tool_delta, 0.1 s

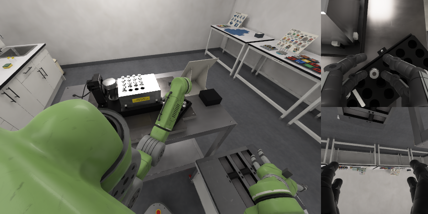R 439 506 153, 69 57 44, -53 0 85, 126, tips 18 -74 147, 18 74 147, -18 74 147, -18 -74 147. L 58 560 579, -14 87 47, 96 0 29, 28, tips 18 22 146, 18 -22 147, -18 -22 147, -18 21 146. Base. Head 42 46. Camera 1684, 0 72 69, 100 0 0

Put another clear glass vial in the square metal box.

R500500500500500500500t500500500i500500500m500500500r500500500 L496500508499501501501t500500500i500500500m500501499r500500500 B500500500
